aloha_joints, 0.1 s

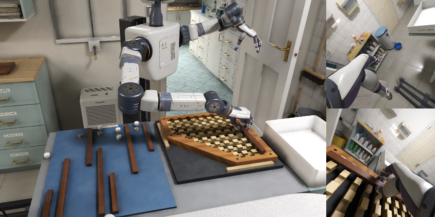R joints 69 51 -79 95 83 -30 -9, 630 -146 63, 23 23 -94, 63 70 33, 13, tips 15 33 124, 23 60 125, 6 61 125, -10 42 56, -22 42 50. L joints 105 71 -73 129 77 -100 70, 451 299 279, 0 0 -100, -96 -30 0, 96, tips 15 12 123, 21 -106 124, 4 -106 125, -13 -107 122, -28 -104 102. Torso joints 677. Base. Camera 921 -1163 700, -51 72 -48, 81 58 1
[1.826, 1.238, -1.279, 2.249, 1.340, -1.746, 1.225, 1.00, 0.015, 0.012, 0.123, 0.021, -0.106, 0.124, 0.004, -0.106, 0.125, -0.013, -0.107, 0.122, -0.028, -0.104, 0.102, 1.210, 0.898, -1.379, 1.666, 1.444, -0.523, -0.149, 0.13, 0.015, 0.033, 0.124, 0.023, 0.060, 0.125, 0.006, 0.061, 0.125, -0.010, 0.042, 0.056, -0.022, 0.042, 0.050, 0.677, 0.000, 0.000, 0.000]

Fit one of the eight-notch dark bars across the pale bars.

[1.826, 1.237, -1.279, 2.249, 1.339, -1.746, 1.226, 1.00, 0.015, 0.012, 0.123, 0.021, -0.106, 0.124, 0.004, -0.106, 0.125, -0.013, -0.107, 0.122, -0.028, -0.104, 0.102, 1.205, 0.894, -1.376, 1.659, 1.467, -0.525, -0.159, 0.00, 0.017, 0.051, 0.118, 0.023, 0.051, 0.122, 0.006, 0.052, 0.121, -0.010, 0.043, 0.056, -0.021, 0.041, 0.051, 0.677, 0.000, 0.000, 0.000]
